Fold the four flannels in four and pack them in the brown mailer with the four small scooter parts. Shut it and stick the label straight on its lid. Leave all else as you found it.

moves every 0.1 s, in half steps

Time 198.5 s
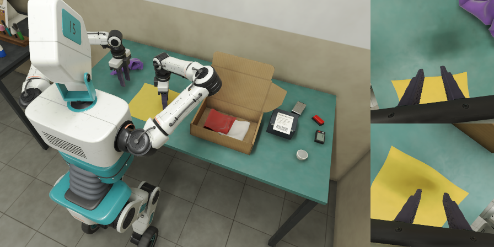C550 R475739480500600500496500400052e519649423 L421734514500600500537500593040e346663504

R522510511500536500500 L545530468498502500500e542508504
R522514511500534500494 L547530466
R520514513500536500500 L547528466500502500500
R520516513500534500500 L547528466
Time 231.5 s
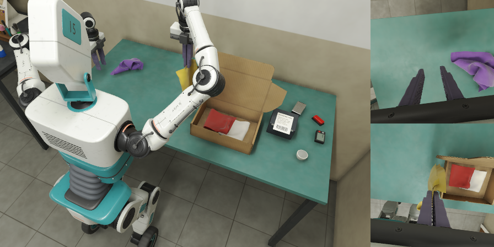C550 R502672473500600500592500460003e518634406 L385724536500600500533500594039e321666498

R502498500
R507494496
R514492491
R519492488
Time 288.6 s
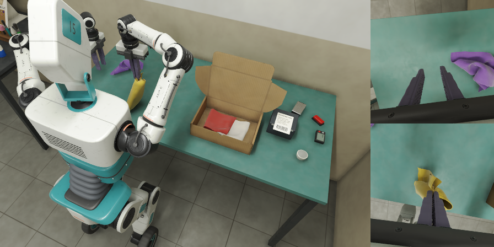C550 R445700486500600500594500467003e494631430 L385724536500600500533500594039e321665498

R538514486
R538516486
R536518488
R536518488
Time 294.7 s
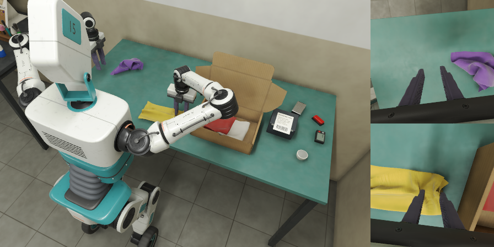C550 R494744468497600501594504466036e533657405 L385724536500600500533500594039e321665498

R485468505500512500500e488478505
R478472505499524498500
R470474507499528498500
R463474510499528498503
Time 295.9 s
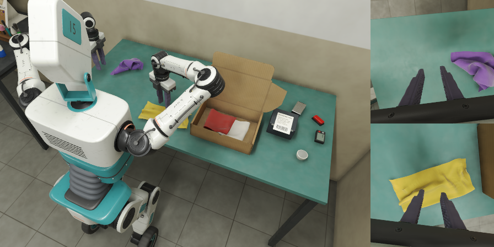C550 R474731473500600500571500430039e520644417 L385724536500600500534500594039e321665498

hold
hold
R487506503500516500500
R474512504500532500500
R468516505500536500500
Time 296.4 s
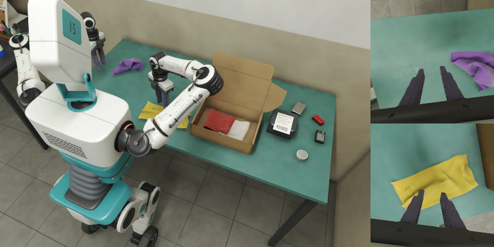C550 R471733473500600500563500422039e519644419 L385724536500600500533500594039e321666498

R468516503500536500500
R468514505502538500500
R468514505502538500500e475488519
R468514505502538500500e473486518
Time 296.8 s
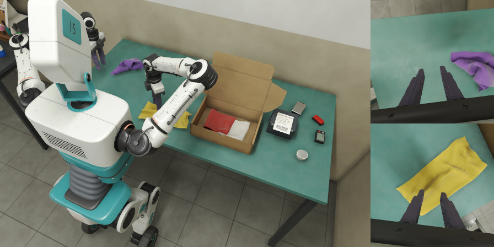C550 R465736474500600501538500408039e513642424 L385724536500600500533500594039e321666498

R470514503500536500500e475490519
R470514503500536502500e473492520
R470514505501538502503
R470514505502538500500
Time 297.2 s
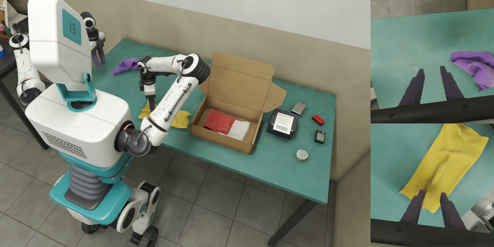C550 R458739475500600501511501401039e507639428 L385724536500600500533500594039e321666498

R468514505502536500500
R468514505502536500500
R470514505500538500500
R470516505500538500500
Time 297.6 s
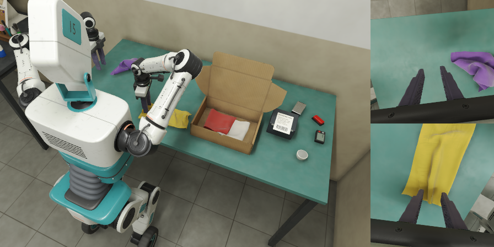C550 R451742476501600501482501402042e500638433 L385724536500600500533500594039e321666498

R472514504500534500500
R483508502502520500500
hold
hold
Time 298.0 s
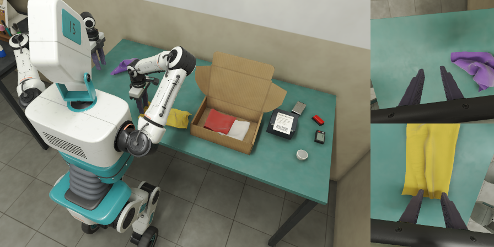C550 R447744477501600502467502406042e496637435 L385724536500600500534500594039e321666498

R500500500
R500502500
R500514500
R502524499
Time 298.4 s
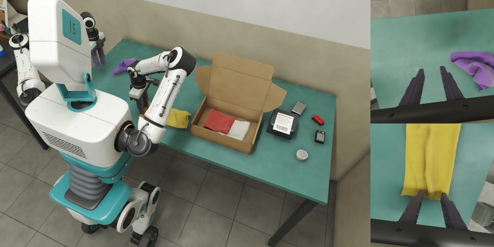C550 R447746477501600502467502406042e496638435 L385724536500600500533500594039e321666498

R502526499
R502522500e494506509
R500520500e492504508
R500516500e494506507
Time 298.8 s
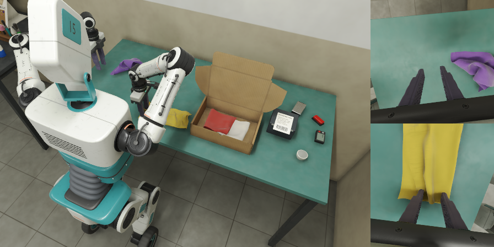C550 R447751477501600502467502406042e495640437 L385724536500600500533500594039e321665498

R500512500e499506504
R500508500e499504504
Re500500502
R502504500500500500507
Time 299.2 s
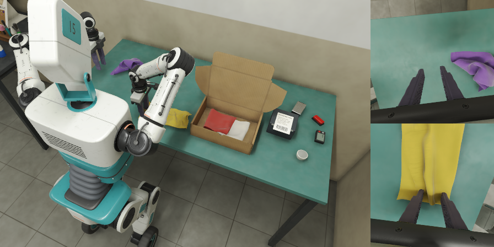C550 R447752477501600502467502406042e495640438 L385724536500600500534500594039e321665498

hold
R501504502500502500512
R503504505
R503504505500500500517
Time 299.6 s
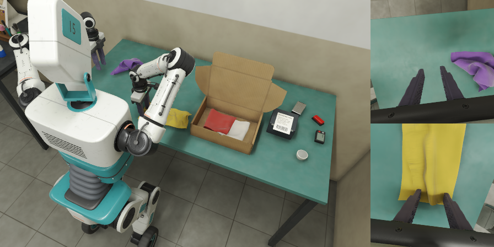C550 R448752477500600502466502406060e495641438 L385724536500600500533500594039e321665498

R503504505
R503504505500500498505
R504504507
R504504509500500500505
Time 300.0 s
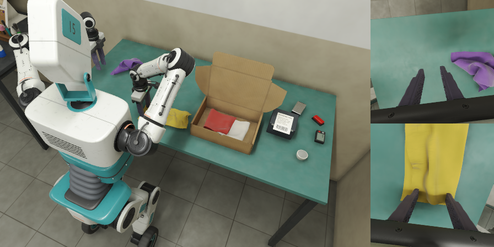C550 R448752479500600501467502406070e495641438 L385724536500600500533500594039e321665498

R505504512
R504504509500500498506
R504504509
R504504507502500499505
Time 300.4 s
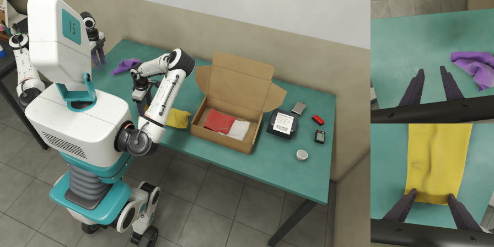C550 R449752481501600501467501406081e495642439 L385724536500600500533500594039e321665498

R504504507
R504504507500500500505
hold
R501504502502500499500
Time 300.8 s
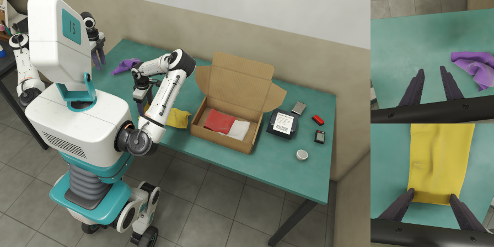C550 R449752481500600501467501406087e496643439 L385724536500600500533500594039e321665498

hold
R501502502
R501500502
R502494500
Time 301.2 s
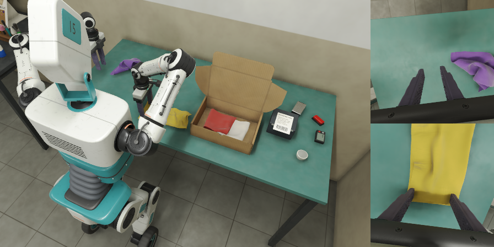C550 R449752482500600501467501406087e496643439 L385724536500600500533500594039e321665498

R502482500
R500472500
R500464500
R500462500
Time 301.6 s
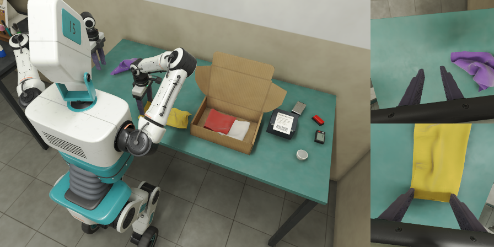C550 R450745482501600502467502406087e497640437 L385724536500600500533500594039e321665498

R500476500
hold
hold
R500500502498484500495
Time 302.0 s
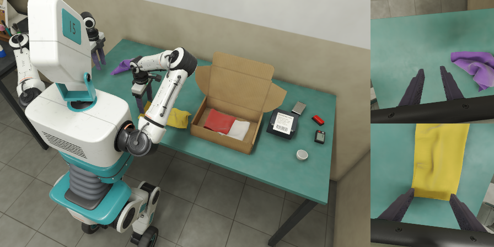C550 R450743482501600502468502405087e497639436 L385724536500600500533500594039e321665498

R499502504498468500491e501508504
R499502504498462500500
R500502502498462500486
R500502502498464500500
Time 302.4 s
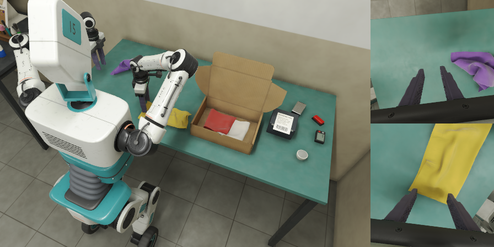C550 R449744482501600500496500400073e498641437 L385724536500600500533500594039e321666498

R499502504498464500496
R499500504498462500500
R499502504498462500495
R500502502499464498500
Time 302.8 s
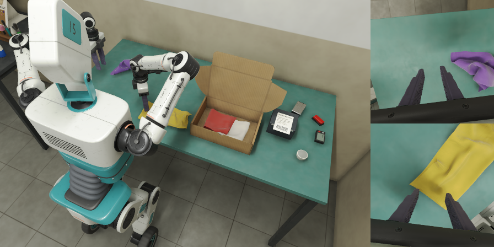C550 R449744483501600499524499403064e499645438 L385724536500600500533500594039e321666498

R500502502499464498495
R500502502498462500500
R499502504498462500496e501506504
R499502504498464500500
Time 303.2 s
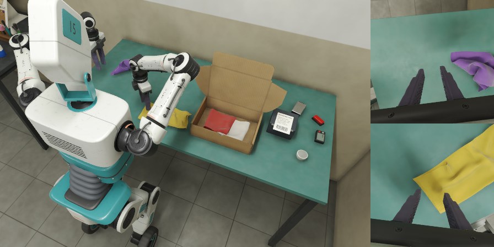C550 R449744484503600499551497414055e500647439 L385724536500600500534500594039e321665498

R500502502498464500495
R500502502498462500500
R499500504500462500495
R499500504498464500500
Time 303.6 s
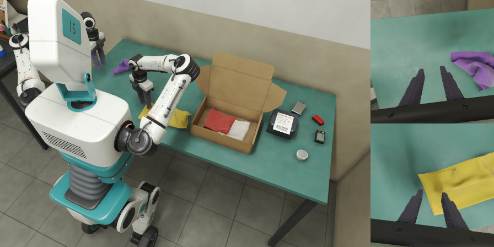C550 R449745484503600498573497431045e500649440 L385724536500600500533500594039e321665498

R499502504499464498496
R499502504499462498500
R500502502498462500495
R501502502498464500500e500504502
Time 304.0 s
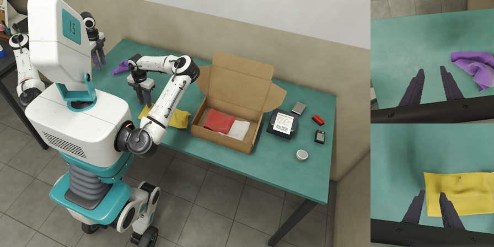C550 R449745485505600498589495455036e500652442 L385724536500600500533500594039e321665498

R501502504498466500500
R499500504500478500500
hold
hold
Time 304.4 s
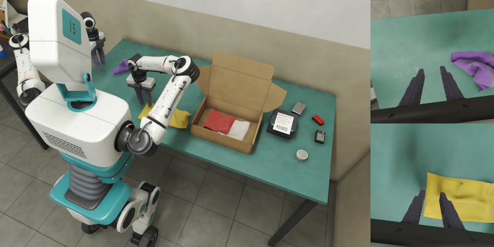C550 R449745486505600498594495467036e500652442 L385724536500600500533500594039e321665498

R499512498
R499524498
R498528500
R500524500
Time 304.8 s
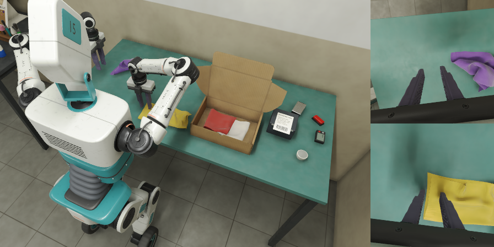C550 R448750485505600498594495467036e500654443 L385724536500600500533500594039e321665498

R500518500
R500512500
R500510500
R500508500
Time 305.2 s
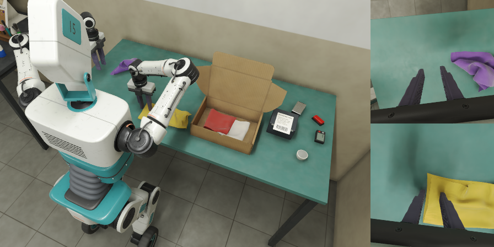C550 R449752485505600498594495467036e500656444 L385724536500600500533500594039e321665498

hold
R500502500500500500496
hold
hold
hold
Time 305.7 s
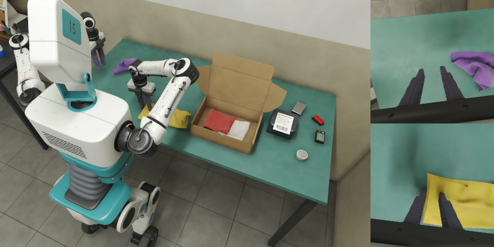C550 R449753485505600498594495467032e500656444 L385724536500600500533500594039e321665498

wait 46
R500502500500500500493
R502502499499500498500
R504502499499500498490
R507502498
R507502498500500498494
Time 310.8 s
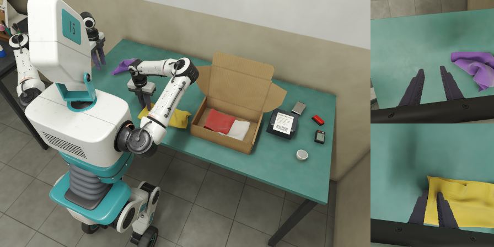C550 R449753485506600498594494467022e500656444 L385724536500600500533500594039e321665498

R507502498
R504502499500500500496
R507502498
R505502497500500500496
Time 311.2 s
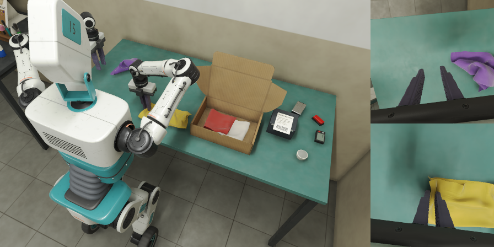C550 R450753485506600498594494467012e501656443 L385724536500600500533500594039e321665498

R505500497
R505500497500500500496
R506502499
R506502499500500500495
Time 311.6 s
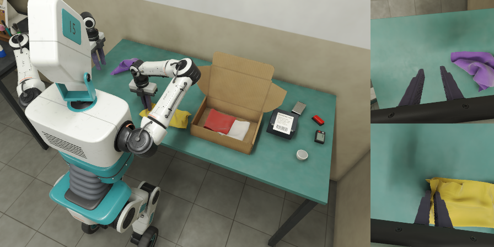C550 R451752484506600498594494467009e502656443 L385724536500600500533500594039e321665498

R504500499
R505500497
hold
hold
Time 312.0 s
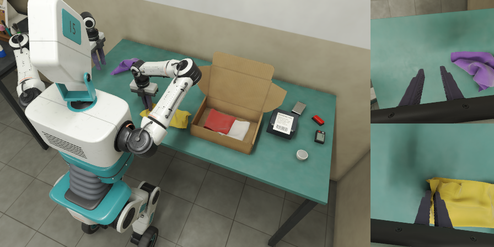C550 R452752484506600498594493467009e502655442 L385724536500600500533500594039e321665498

hold
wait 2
R502492500500500502500
R504480499
R505474497501500502500e510484486
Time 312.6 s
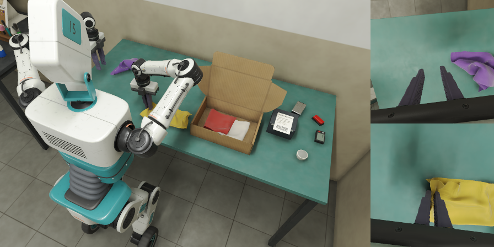C550 R453750484505600498594494467008e503655441 L385724536500600500533500594039e321665498

R505474497501500502500e510482484
R505476497501500504500e511488486
R506476499
R506476499500500502500
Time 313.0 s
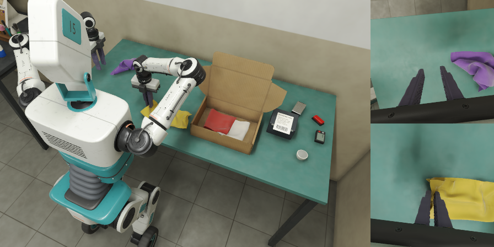C550 R454744483503600499594497467008e506652438 L385724536500600500534500594039e321665498

R504478499500500502500
R502486499501500502500
hold
hold
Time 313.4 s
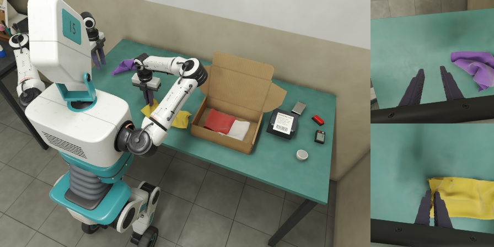C550 R455742483502600500594498467008e507651436 L385724536500600500534500594039e321665498

hold
R509488498
R515474495500500502500
R520470493
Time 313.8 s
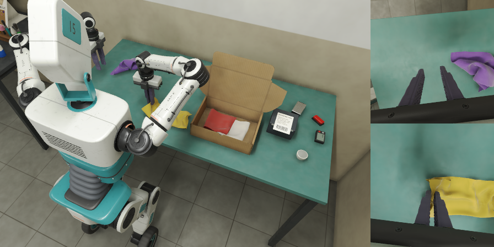C550 R457738482501600500594499467008e509650435 L385724536500600500533500594039e321665498

R523474491
R525476490500500502500
R527478490
R531482489
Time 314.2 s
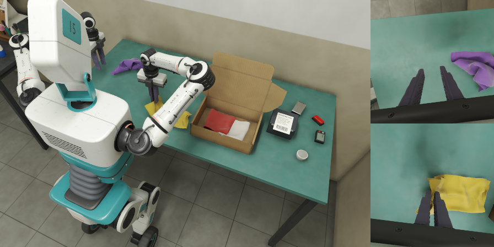C550 R462733480500600500594500467008e514648429 L385724536500600500533500594039e321665498

R534484488500498500500e519492472
R538486486
R540488487
R542492487
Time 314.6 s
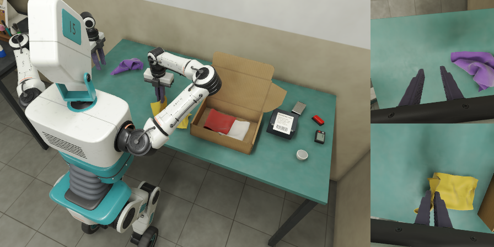C550 R471730477500600500595500467008e519648423 L385724536500600500533500594039e321666498

R543494485500498498500
R543498485
R542504487500498500500
R542510487
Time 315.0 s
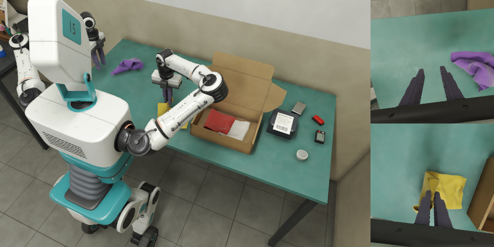C550 R480730474500600500595500469008e524649416 L385724536500600500533500594039e321666498

R541514485498498500500e519508472
R538514486e516506475
R536516488e516508477
R533522489500498500500
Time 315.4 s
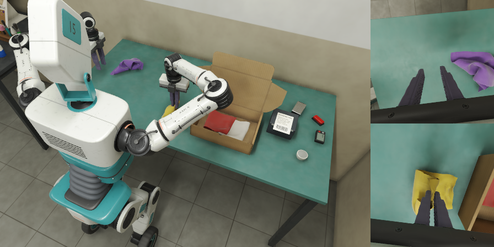C550 R488734472500600500595500470008e528652410 L385724536500600500533500594039e321665498

R531526489
R527528490
R525530491500498498500
R522532493500498500500
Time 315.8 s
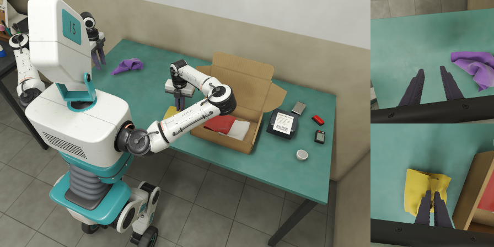C550 R494740469500600500596500471008e531655407 L385724536500600500533500594039e321666498

R518530494
R514526495
R509524496
R507522498
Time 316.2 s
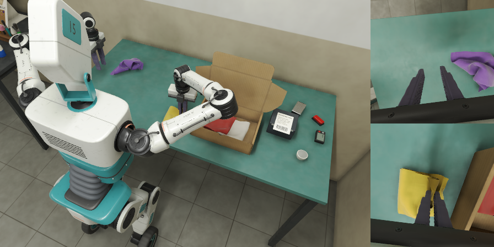C550 R497746469500600500596500471008e533659406 L385724536500600500533500594039e321666498

R507520498
R504512499
hold
hold
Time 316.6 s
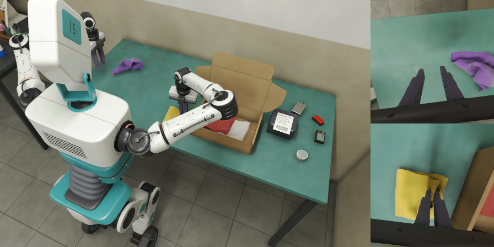C550 R498748468500600500596500471008e533660405 L385724536500600500533500594039e321666498

R500500500499500494510
R502502499498498489500
R504502499496498489500
R506502499496500491511
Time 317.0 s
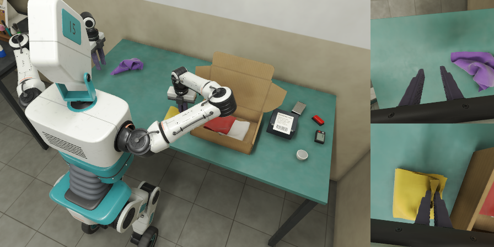C550 R499748468507600498596493472018e532659408 L385724536500600500533500594039e321666498

R507504498498500491500
R510504494498500493500e495490505
R514502493497500495500
R518502492499500496503
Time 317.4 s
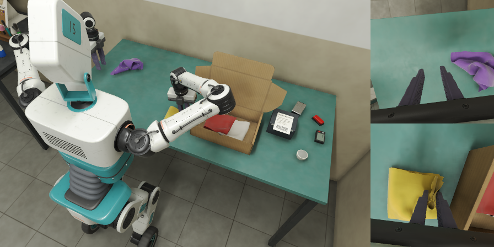C550 R501749467511599496595488472022e531657410 L385724536500600500534500594039e321666498

R519502490499500494500
R517502490498500493500
R514500493498500493500
R512500495499500496504
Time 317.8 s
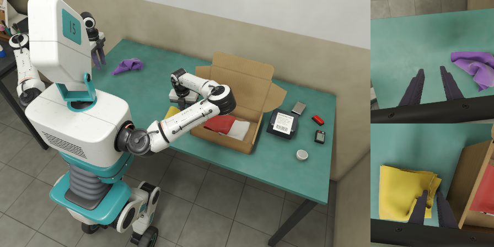C550 R504749465516599495595483472026e531657409 L385724536500600500534500594039e321666498

R503492497502502500500
R496482499502502507500
R491472502502500509500
R489466502502502509504
